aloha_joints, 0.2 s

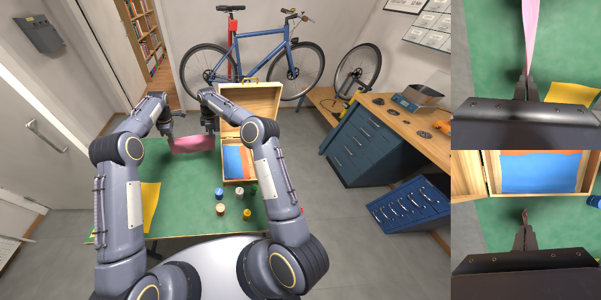R joints -14 64 10 38 -28 86 117, 647 -64 1053, 0 0 -100, -100 7 0, 3. L joints -13 61 -8 38 -13 84 -83, 658 138 1053, 0 0 -100, -100 7 0, 3. Torso joints 585. Base. Head -12 48. Camera 52 -16 1597, 65 -14 -74, -21 -98 0
[-0.220, 1.072, -0.131, 0.664, -0.230, 1.464, -1.452, 0.03, -0.239, 1.120, 0.181, 0.656, -0.494, 1.498, 2.036, 0.03, 0.585, 0.000, 0.000, 0.000, -0.207, 0.838]

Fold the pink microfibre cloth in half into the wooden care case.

[-0.219, 1.073, -0.131, 0.663, -0.230, 1.464, -1.453, 0.05, -0.240, 1.121, 0.180, 0.657, -0.495, 1.497, 2.037, 0.05, 0.585, 0.000, 0.000, 0.000, -0.207, 0.838]
